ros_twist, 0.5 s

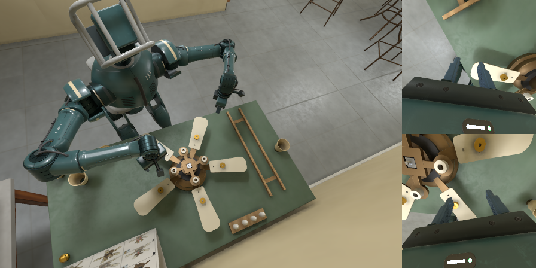R 417 -133 204, -1 0 -100, 2 -100 0, 74. L 374 303 196, 0 0 -100, 57 -82 0, 40. Base. Camera 671 -200 1024, -26 35 -90, 65 75 11

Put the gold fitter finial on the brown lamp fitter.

right_twist: {linear: {x: 0.000, y: 0.000, z: 0.000}, angular: {x: 0.00, y: 0.00, z: 0.00}}
right_gripper: {position: 0.074}
left_twist: {linear: {x: 0.000, y: 0.000, z: 0.000}, angular: {x: 0.00, y: 0.00, z: 0.00}}
left_gripper: {position: 0.040}
cmd_vel: {linear: {x: -0.010, y: -0.029}, angular: {z: 0.033}}
